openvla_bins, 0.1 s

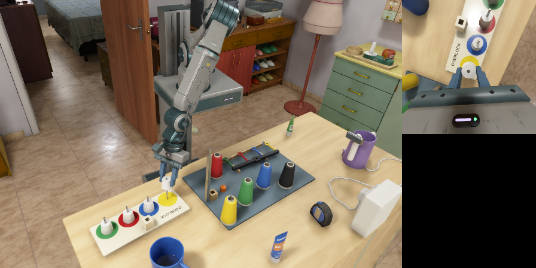R -116 161 1032, -18 93 33, -87 -31 38, 33. Base. Camera 839, 3 -82 -58

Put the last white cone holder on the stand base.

128 132 131 128 128 128 63 128 128 128
